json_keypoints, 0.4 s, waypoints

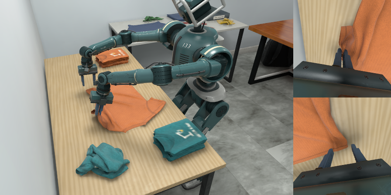R 612 -261 854, 7 0 -100, 100 3 7, 57. L 618 59 854, 30 0 -95, -95 1 -30, 6. Base. Camera 723 1043 1619, -30 -76 -57, -93 36 0
{"right": {"points": [603.8, -260.8, 974.1, 573.8, -262.2, 851.7, 650.4, -259.7, 857.0]}, "left": {"points": [581.8, 59.5, 968.7, 605.0, 59.1, 850.2, 630.3, 58.8, 858.1]}, "base": [0.0, 0.0, 0.000]}

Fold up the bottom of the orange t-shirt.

{"right": {"points": [627.7, -261.2, 944.4, 601.0, -265.0, 824.3, 654.8, -258.4, 824.4]}, "left": {"points": [582.3, 59.2, 967.5, 604.8, 58.8, 848.8, 631.5, 58.5, 857.1]}, "base": [0.0, -0.6, 0.000]}
